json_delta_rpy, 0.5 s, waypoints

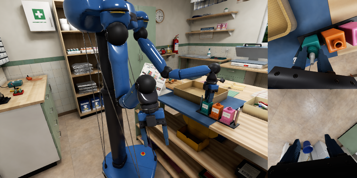R 326 -471 181, 22 -23 -95, 96 20 18, 69. L 602 101 116, -1 1 -100, 35 -94 -1, 31. Base. Camera 391 -864 555, -32 87 -36, 95 32 -5

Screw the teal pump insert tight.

{"right": {"position": {"x": 0.5, "y": -0.1, "z": -0.2}}, "left": {"position": {"x": 0.2, "y": -1.0, "z": -1.2}, "rotation": {"roll": -0.3, "pitch": -0.1, "yaw": -20.8}, "grip": 0.49}, "base": {"forward": -0.1, "left": 0.1, "turn_left": 0.0}}
